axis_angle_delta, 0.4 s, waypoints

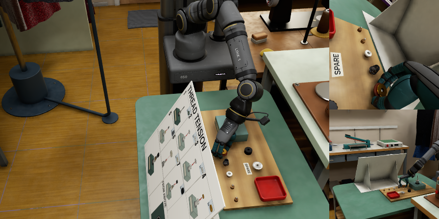R 607 19 26, 0 0 -100, 56 -83 0, 24, tips 12 21 104, 20 57 105, 6 58 105. Base. Camera 1277 -230 840, -74 7 -67, 11 99 -2

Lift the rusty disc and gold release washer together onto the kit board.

position: 0.0 0.0 0.7; rotation: -0.65 0.76 0.00 0.5; gripper: 3.0; thumb: 0.0 -0.4 0.0; index: 0.0 0.4 0.0; middle: 0.0 0.4 0.0
base: 0.0 0.0 0.0
